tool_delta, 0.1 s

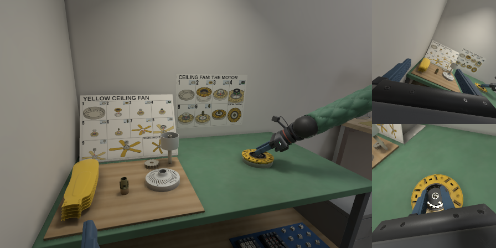R 331 362 826, -67 65 35, 47 0 89, 31. L -161 203 166, -37 -8 93, 92 -20 35, 110. Base. Camera 416, 1 29 96, 100 -3 0

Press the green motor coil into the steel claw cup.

R500500500500500500489 L500500500500500500500 B500500500
